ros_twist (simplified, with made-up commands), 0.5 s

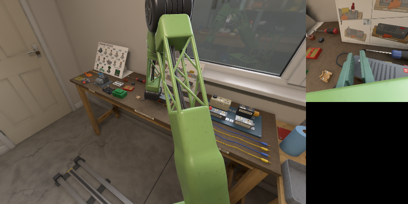R 894 -21 78, 85 -25 -46, -29 -96 -1, 16. Head -12 38. Camera 24 177 652, 77 -16 -61, -21 -98 0

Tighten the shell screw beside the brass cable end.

twist: {linear: {x: 0.004, y: 0.007, z: 0.010}, angular: {x: 0.19, y: 0.79, z: 0.37}}
gripper: {position: 0.016}
head: {pan: 0.00, tilt: 0.00}
